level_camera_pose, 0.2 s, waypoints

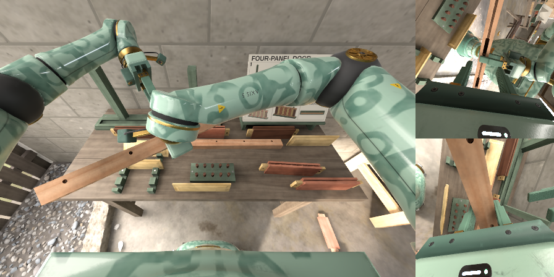R -109 322 252, -30 85 44, -45 -53 72, 40. L -149 258 332, 45 58 -67, 34 -81 -48, 54. Base. Head 0 51. Camera 602, 0 78 62, 100 0 0
R473580313470585544455447572040 L463564333545558433534419452054 B500500500 E500500

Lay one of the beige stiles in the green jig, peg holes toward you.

R468578312468582547453443568030 L466567331546558433533418453054 E499499
